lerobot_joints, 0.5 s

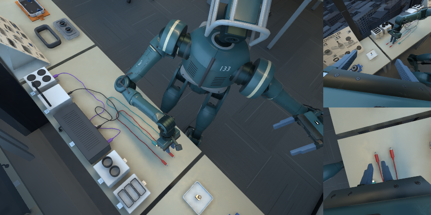R joints 57 21 -67 102 -119 86 0, 432 13 68, 9 30 -95, 95 -31 0, 24. L joints -11 69 69 122 -59 95 -37, 306 359 403, 57 -60 -56, -82 -45 -35, 110. Torso joints 330. Base. Camera 760 -4 1038, -46 -11 -88, -45 88 12
{"right_j1.pos": 56.6, "right_j2.pos": 20.7, "right_j3.pos": -66.9, "right_j4.pos": 102.3, "right_j5.pos": -118.8, "right_j6.pos": 86.3, "right_j7.pos": -0.4, "right_grip.pos": 22, "left_j1.pos": -10.6, "left_j2.pos": 68.8, "left_j3.pos": 68.6, "left_j4.pos": 121.7, "left_j5.pos": -58.7, "left_j6.pos": 94.8, "left_j7.pos": -37.0, "left_grip.pos": 100, "t1.pos": 330.0, "forward.pos": 0.0, "left.pos": 0.0, "turn_left.pos": 0.0}

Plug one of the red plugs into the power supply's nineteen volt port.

{"right_j1.pos": 55.0, "right_j2.pos": 19.7, "right_j3.pos": -68.7, "right_j4.pos": 99.2, "right_j5.pos": -120.4, "right_j6.pos": 83.3, "right_j7.pos": -3.2, "right_grip.pos": 22, "left_j1.pos": -10.6, "left_j2.pos": 68.8, "left_j3.pos": 68.6, "left_j4.pos": 121.7, "left_j5.pos": -58.7, "left_j6.pos": 94.8, "left_j7.pos": -37.0, "left_grip.pos": 100, "t1.pos": 330.0, "forward.pos": 0.0, "left.pos": 0.0, "turn_left.pos": 0.0}
